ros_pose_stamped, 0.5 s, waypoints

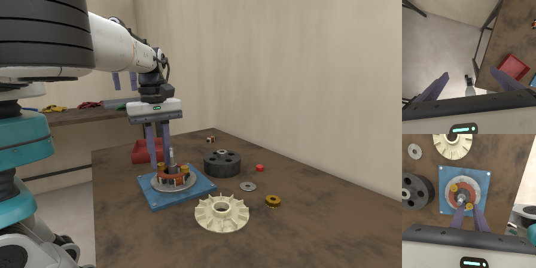R 287 -388 64, 0 0 -100, -90 43 0, 25. L 500 80 240, 0 0 -100, 0 -100 0, 128. Base. Camera -35 -801 292, 74 61 -29, 63 -78 -5
right_pose: {position: {x: 0.2871, y: -0.3876, z: 0.0635}, orientation: {x: 0.534, y: -0.845, z: -0.001, w: 0.002}}
right_gripper: {position: 0.0250}
left_pose: {position: {x: 0.4999, y: 0.0797, z: 0.2395}, orientation: {x: 1.000, y: 0.000, z: 0.000, w: 0.000}}
left_gripper: {position: 0.1280}
base: {forward: 0.0000, left: 0.0000, turn_left: 0.000}

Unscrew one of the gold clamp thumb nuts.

right_pose: {position: {x: 0.2834, y: -0.3875, z: 0.0636}, orientation: {x: 0.851, y: -0.525, z: 0.000, w: 0.000}}
right_gripper: {position: 0.0000}
left_pose: {position: {x: 0.4997, y: 0.0796, z: 0.2395}, orientation: {x: 1.000, y: 0.000, z: 0.000, w: 0.001}}
base: {forward: -0.0001, left: 0.0000, turn_left: 0.000}
